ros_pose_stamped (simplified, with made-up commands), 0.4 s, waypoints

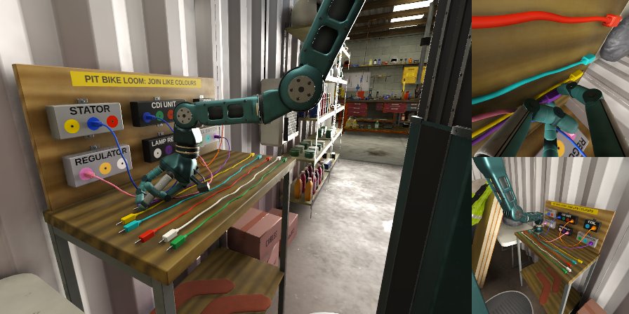R 548 114 7, 52 53 -67, 47 48 74, 33, tips 0 30 107, 19 11 152, -19 11 152. Base. Camera 203 560 267, 25 -93 -27, -97 -25 -2
pose: {position: {x: 0.5481, y: 0.1144, z: 0.0065}, orientation: {x: 0.345, y: 0.845, z: 0.376, w: 0.156}}
gripper: {position: 0.0326}
thumb: {thumb_x: 0.0000, thumb_y: 0.0300, thumb_z: 0.1066}
index: {index_x: 0.0190, index_y: 0.0110, index_z: 0.1525}
middle: {middle_x: -0.0189, middle_y: 0.0109, middle_z: 0.1520}
base: {forward: 0.0000, left: 0.0000, turn_left: 0.000}

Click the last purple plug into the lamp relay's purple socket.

pose: {position: {x: 0.5449, y: 0.1064, z: 0.0061}, orientation: {x: 0.346, y: 0.845, z: 0.376, w: 0.156}}
gripper: {position: 0.0324}
thumb: {thumb_x: 0.0000, thumb_y: 0.0299, thumb_z: 0.1067}
index: {index_x: 0.0194, index_y: 0.0111, index_z: 0.1525}
middle: {middle_x: -0.0188, middle_y: 0.0111, middle_z: 0.1520}
